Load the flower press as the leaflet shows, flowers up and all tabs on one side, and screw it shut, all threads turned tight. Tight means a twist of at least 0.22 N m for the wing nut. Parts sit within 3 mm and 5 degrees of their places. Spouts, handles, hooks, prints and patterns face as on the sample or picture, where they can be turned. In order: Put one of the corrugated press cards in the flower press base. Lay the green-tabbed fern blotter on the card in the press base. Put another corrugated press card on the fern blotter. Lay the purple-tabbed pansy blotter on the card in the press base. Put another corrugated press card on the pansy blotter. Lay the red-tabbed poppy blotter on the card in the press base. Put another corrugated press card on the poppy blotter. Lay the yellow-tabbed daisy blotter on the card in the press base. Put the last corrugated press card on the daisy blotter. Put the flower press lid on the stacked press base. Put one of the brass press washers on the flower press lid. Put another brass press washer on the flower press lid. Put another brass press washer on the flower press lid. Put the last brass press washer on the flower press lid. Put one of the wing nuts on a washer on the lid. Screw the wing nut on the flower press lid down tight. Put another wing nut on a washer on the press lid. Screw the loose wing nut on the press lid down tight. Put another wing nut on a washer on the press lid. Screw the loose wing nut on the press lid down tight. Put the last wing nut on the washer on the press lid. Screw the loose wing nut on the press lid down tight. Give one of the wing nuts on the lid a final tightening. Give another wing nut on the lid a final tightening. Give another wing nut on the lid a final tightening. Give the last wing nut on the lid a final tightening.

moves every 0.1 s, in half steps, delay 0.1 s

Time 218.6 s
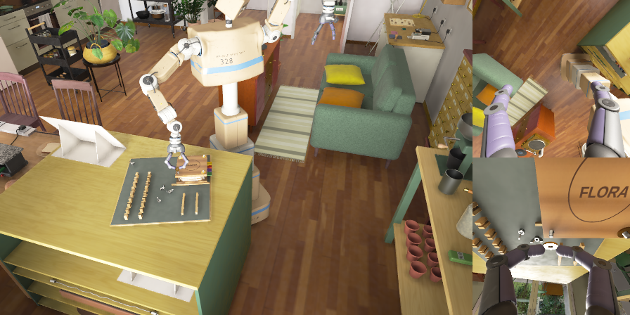C539 R414784576500592461600500501016t500482630i500515631e380690637 L616657701500600500412500453126t500575646i500426647e569598730

R501516505470500499500
R501514505478500499500
hold
R501500503
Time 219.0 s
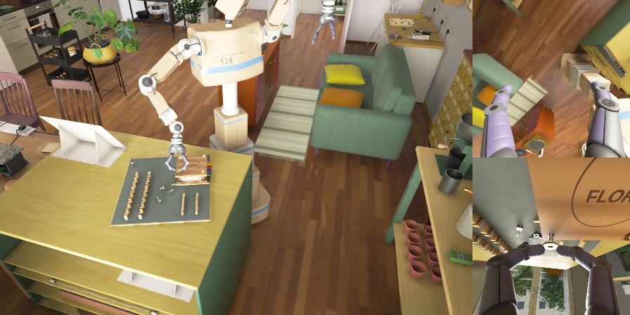C539 R414788576500583445600500501016t500482630i500515631e377692641 L616657701500600500412500453126t500575646i500426647e569598730

R501498503497500501500
hold
hold
hold
